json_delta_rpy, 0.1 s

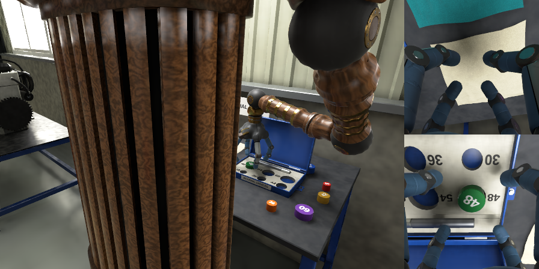R 555 160 66, 0 0 -100, 66 75 0, 114, tips 0 -67 179, 66 0 179, 0 67 179, -66 0 179. L 560 421 158, 0 0 -100, -58 82 0, 53, tips 0 36 179, 36 0 179, 0 -36 179, -36 0 179. Base. Camera -367 -380 579, 69 64 -36, 68 -73 1

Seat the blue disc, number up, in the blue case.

{"right": {"position": {"x": -4.1, "y": -17.8, "z": 3.7}, "grip": 0.74, "thumb": {"thumb_x": 0.0, "thumb_y": -5.5, "thumb_z": -0.1}, "index": {"index_x": 6.1, "index_y": 0.0, "index_z": -0.1}, "middle": {"middle_x": 0.0, "middle_y": 4.9, "middle_z": -0.1}, "ring": {"ring_x": -5.3, "ring_y": 0.0, "ring_z": -0.1}}, "left": {"position": {"x": 0.1, "y": 0.4, "z": -0.2}}}
